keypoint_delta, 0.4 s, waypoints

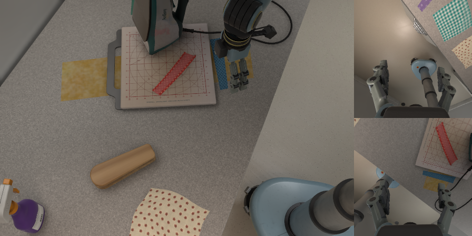R 133 833 528, -2 100 -1, -36 0 93, 104. L 93 833 -194, 0 100 0, -36 0 93, 104. Camera 1054, -1 91 42, 100 1 0

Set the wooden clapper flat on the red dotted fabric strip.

R404535430438484468421484460 L500499500500500499500500499
